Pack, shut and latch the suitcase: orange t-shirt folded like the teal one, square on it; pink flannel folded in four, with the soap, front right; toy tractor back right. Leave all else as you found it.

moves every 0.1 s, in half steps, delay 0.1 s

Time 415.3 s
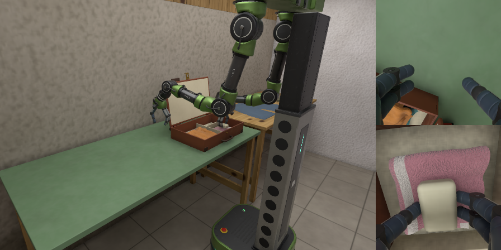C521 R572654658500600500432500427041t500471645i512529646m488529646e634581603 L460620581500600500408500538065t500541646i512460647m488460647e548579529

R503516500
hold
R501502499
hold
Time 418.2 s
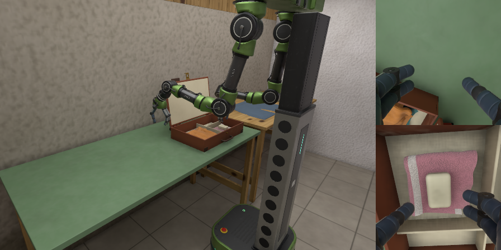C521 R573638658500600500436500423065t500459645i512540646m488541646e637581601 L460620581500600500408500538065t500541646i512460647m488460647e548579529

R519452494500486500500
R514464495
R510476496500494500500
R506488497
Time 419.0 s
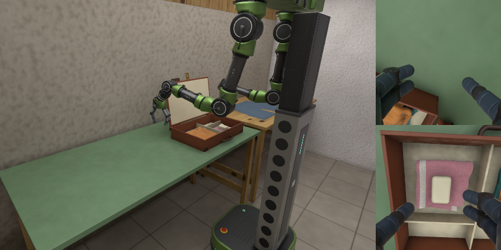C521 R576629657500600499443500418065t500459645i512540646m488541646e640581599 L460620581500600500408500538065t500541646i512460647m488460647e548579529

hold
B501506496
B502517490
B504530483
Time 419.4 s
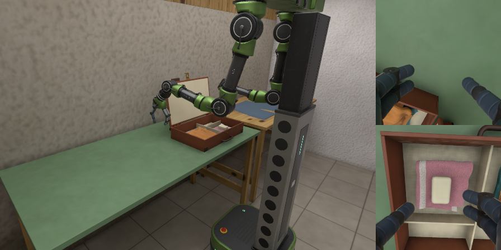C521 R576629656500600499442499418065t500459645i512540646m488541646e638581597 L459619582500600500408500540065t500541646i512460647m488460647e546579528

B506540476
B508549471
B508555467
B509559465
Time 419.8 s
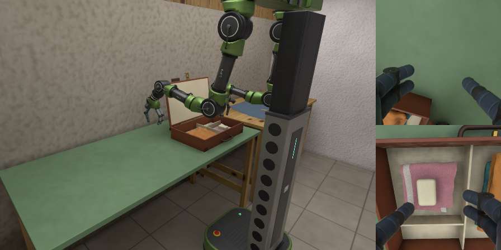C521 R568629646500600499436500423065t500459645i512540646m488541646e627581583 L445620581500600500412500547065t500541646i512460647m488460647e529579521

R503500500 B510560464
B510559465
B508555467
B507549470
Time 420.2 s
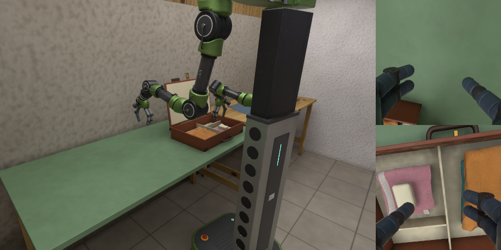C521 R559629636501600499428500431065t500459645i512540646m488541646e610581567 L430620584501600500417500556065t500541646i512460647m488460647e506579516

B506540476
B505530482
B503518489
hold
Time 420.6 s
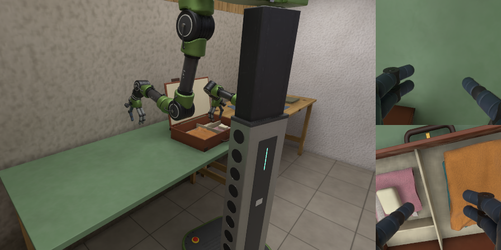C521 R553629630501600499424500435065t500459645i512540646m488541646e601581558 L421620586501600500420500561065t500541646i512460647m488460647e494579513

hold
hold
hold
hold
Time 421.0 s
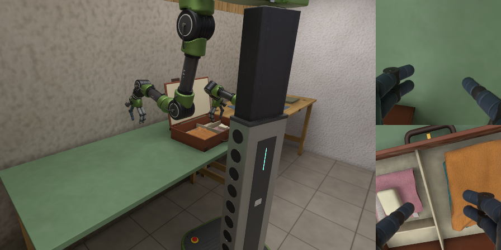C521 R554629631500600499424500435065t500459645i512540646m488541646e601581558 L423619586500600500421500561065t500541646i512460647m488460647e494579513

hold
hold
hold
hold
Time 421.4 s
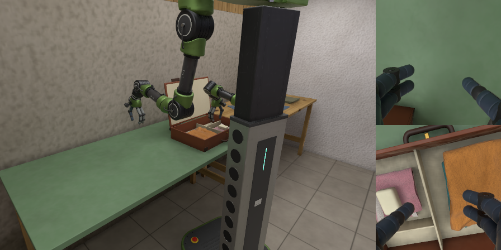C521 R553629630500600499424500435065t500459645i512540646m488541646e601581558 L421620586501600500420500561065t500541646i512460647m488460647e494579513

R503498499 L506498502501498498500
R500496500502498501500 L510498504503494495500
R499494502501496503500 L515500510509490489500
R496492502501496503500 L524500515513484483500
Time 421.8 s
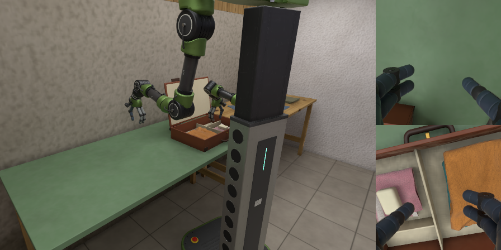C521 R553629631500600500425500434065t500459645i512540646m488541646e601581558 L423620587503600502419501558065t500541646i512460647m488460647e494579514

R498490503502494504500 L529498521517478477500
R497488505502494504500 L534496524519474474500
R497486505501492506500 L537494528520474472500
R494486506501492506500 L537492528521472471500
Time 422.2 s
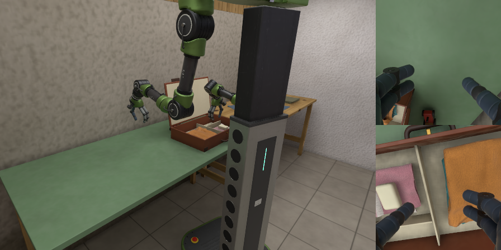C521 R552627632497600500427498432065t500459645i512540646m488541646e601581558 L428619592516598514412508547065t500541646i512460647m488460647e494579514

R495486504504492505500 L534490529519472470500
R495486504504492505500 L531488529519472470500
R495486504504492505500 L529488528517472470500
R494486506502492504500 L529486528517472470500
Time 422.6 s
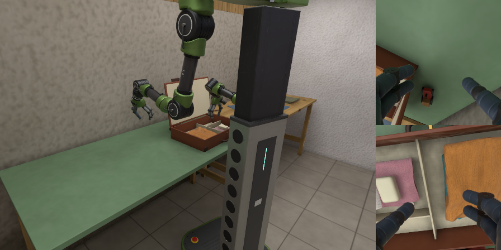C521 R551625633494600502431498428065t500459645i512540646m488541646e602581558 L434618597530591529408520533065t500541646i512460647m488460647e493578514

R497486505502492504500 L528484527517472470500
R497484505504492505500 L526482526517472470500
R497484505504492505500 L523480527515472469500
R497484505504492505500 L523478527515472469500
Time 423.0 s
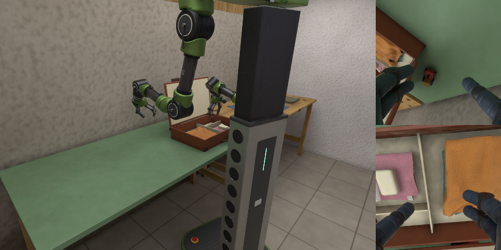C521 R550622634492600504434497425065t500459645i512540646m488541646e602581557 L439615603539581543408534520065t500541646i512460647m488460647e493578514

R497484505502494504500 L521478527512472470500
R497484505504494505500 L520478525512472470500
R496484507504492505500 L517476525512472470500
R497486505504492505500 L516476524510472469500
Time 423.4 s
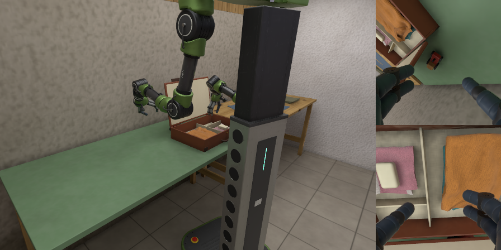C521 R549620635489599505438497422065t500459645i512540646m488541646e602581557 L442611608544570556413549507065t500541646i512460647m488460647e493578514

R497484505504492505500 L512476522510474469500
R495484504504492505500 L510476521510474469500
R495484504504492505500 L510474521510472469500
R496484502503492502500 L509474520509472468500
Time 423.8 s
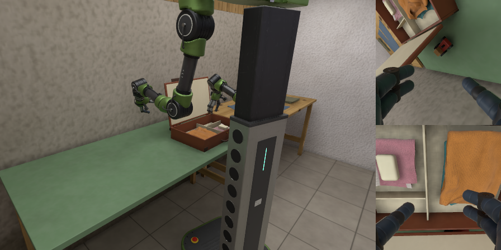C521 R548617636486599507442497419065t500459645i512540646m488541646e603581556 L444606612546557568424565497065t500541646i512460647m488460647e492578515

R498484503505492503500 L506474520507472467500
R498482503505492503500 L504476519506474468500
R497482505504494505500 L504476517506474468500
R497482505504494505500 L502476515506474468500
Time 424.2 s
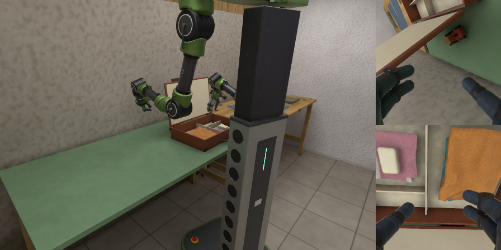C521 R547614637484598508446498416065t500459645i512540646m488541646e603581556 L445602616544545577439579489065t500541646i512460647m488460647e492578515

R497482505505492503500 L500476514504474467500
R500482504505492503500 L500478514504474467500
R498482503505492503500 L499478513503474469500
R498484503505494503500 L497480512502474468500
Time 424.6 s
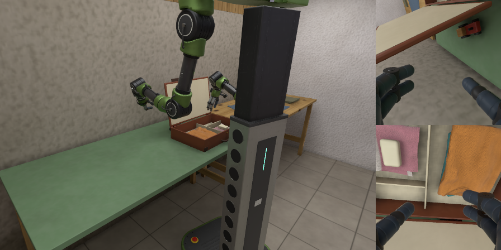C521 R546611638481598510449499414065t500459645i512540646m488541646e604581556 L445598619539535585458589483065t500541646i512460647m488460647e491578515

R498482503505492503500 L497480512502474468500
R498482503505494503500 L496482510502476468500
L498488506501482479500
R502494501502498501500 L499494502500492488500
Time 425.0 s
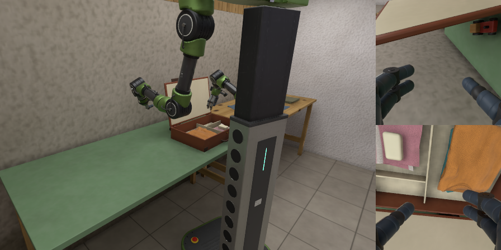C521 R546609639479597512453501412065t500459645i512540646m488541646e604581555 L444595621532528591478595479065t500541646i512460647m488460647e491578515

hold
hold
hold
R500492500502498501500 L499494502499492490500
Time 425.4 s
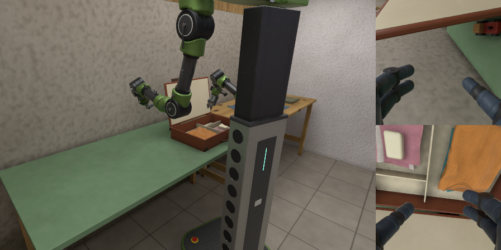C521 R546609639479597512453501412065t500459645i512540646m488541646e604581555 L443595621532527591480595478065t500541646i512460647m488460647e491578515

R499486502503494502500 L497488505500482478500
R498482503505492503500 L494486506499476471500
R498482503507492504500 L494486506499476468500
R498482503507494504500 L493488503497476467500
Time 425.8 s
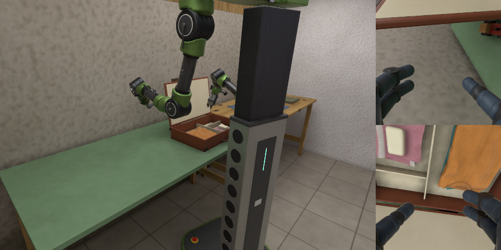C521 R545606640477596514456503410065t500459645i512540646m488541646e604581555 L442593623524524594496597476065t500541646i512460647m488460647e491578515

R498480503506494502500 L492488505497476467500
R498480503506494502500 L493490503495478466500
R498480503506492502500 L493492503495478466500
R500480504505492503500 L494494501495478466500
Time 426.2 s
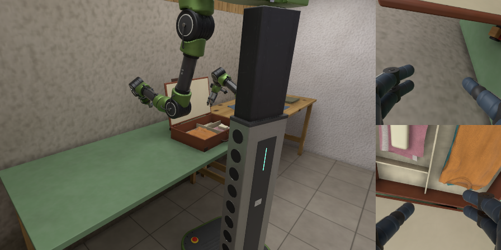C521 R545603641476596517460506409065t500459645i512540646m488541646e604581555 L440592624516522596520595475065t500541646i512460647m488460647e490578516

R500480504507494504500 L493494500494478468500
R501480503507494504500 L494496498493478467500
R501480503508494503500 L494496498493478467500
R501480503506492502500 L497498498493480467500
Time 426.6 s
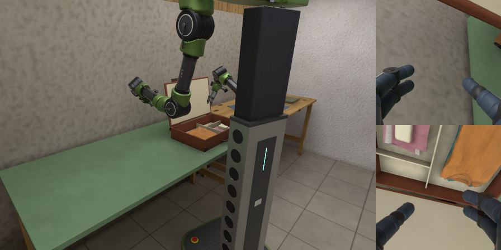C521 R544599642473594519463508407065t500459645i512540646m488541646e605581554 L439591624507524597542588475065t500541646i512460647m488460647e490577516

R500480504506494502500 L497498498493480467500
R499480502506494502500 L498500496492480469500
R499478502508494503500 L498502496490480467500
R501478503508494503500 L499502494490482467500
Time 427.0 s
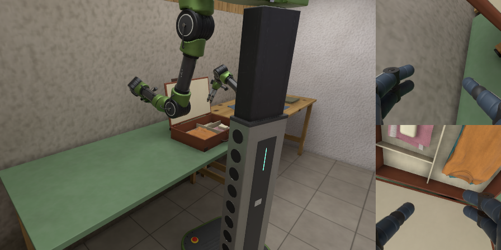C521 R544596643471593522467512406065t500459645i512540646m488541646e605581554 L438591623500528596561576477065t500541646i512460647m488460647e490577516

R501478503508494503500 L500504493490482467500
R501478503506494502500 L501504491488482466500
R501480503506492502500 L503504492487484468500
R501478503508492503500 L503504492487484468500
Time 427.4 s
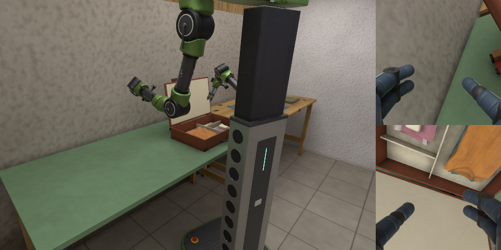C521 R544592644469592524470515406065t500459645i512540646m488541646e605581553 L438592622496535593577561480065t500541646i512460647m488460647e489577516

R501478503508494503500 L505506492487484468500
R502478501508494503500 L508506488487484468500
R502478501508494503500 L508506488485484467500
R502478501508494503500 L509506486484486469500
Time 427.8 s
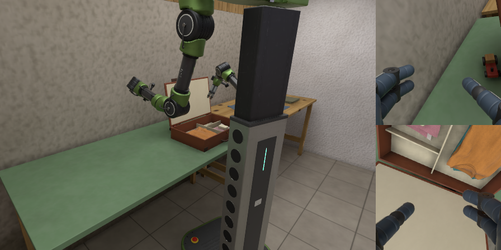C521 R543589644467590527474519405065t500459645i512540646m488541646e606581552 L438594621495544590589543484065t500541646i512460647m488460647e489577516

R501478503508494503500 L509508486484486469500
R501478503509494501500 L511508486484486469500
R501478503509494501500 L511508486484488469500
R502476501507494500500 L514506485482488469500
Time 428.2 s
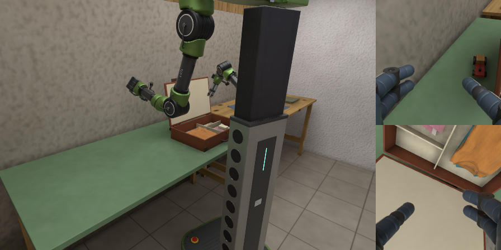C521 R543585645465589530477524405065t500459645i512540646m488541646e606581552 L440596619497553585596524489065t500541646i512460647m488460647e488577516

R502476501506496502500 L515504484483488470500
R502478501506496502500 L515504484482490472500
R502482501506496502500 L514504485484492476500
R503486499506496502500 L511502490488494481500
